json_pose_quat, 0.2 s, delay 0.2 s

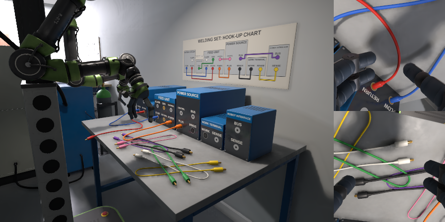R 234 -289 1010, 6 2 -100, -30 95 0, 84, tips 0 -51 146, 12 50 147, -12 50 147. L 426 299 960, 30 7 -95, -69 71 -16, 33, tips 0 26 145, 12 -24 146, -12 -25 147. Base. Camera -149 -1044 1230, 55 80 -22, 82 -57 0
{"right": {"position": [0.234, -0.289, 1.010], "rotation": [0.029, -0.151, 0.988, 0.006], "gripper": 0.084, "thumb": [0.000, -0.051, 0.146], "index": [0.012, 0.050, 0.147], "middle": [-0.012, 0.050, 0.147]}, "left": {"position": [0.426, 0.299, 0.960], "rotation": [0.153, -0.381, 0.911, -0.026], "gripper": 0.033, "thumb": [0.000, 0.026, 0.145], "index": [0.012, -0.024, 0.146], "middle": [-0.012, -0.025, 0.147]}, "base": [0.000, 0.000, 0.000]}

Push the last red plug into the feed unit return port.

{"right": {"position": [0.233, -0.290, 1.010], "index": [0.012, 0.051, 0.147], "middle": [-0.012, 0.051, 0.147]}, "left": {"position": [0.372, 0.246, 0.961], "rotation": [0.209, -0.612, 0.752, -0.131], "gripper": 0.034, "thumb": [0.000, 0.025, 0.145], "index": [0.012, -0.025, 0.146], "middle": [-0.012, -0.024, 0.147]}}
